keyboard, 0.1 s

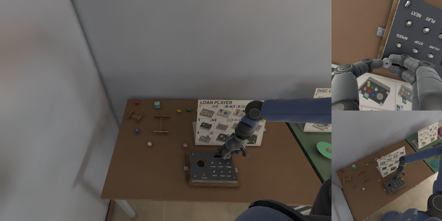R 365 862 438, 0 100 0, -98 0 -22, 11, tips 0 -20 158, 15 14 160, -15 15 161. Base. Camera 923, 0 74 67, 100 0 0

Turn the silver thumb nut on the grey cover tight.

> e10 x11
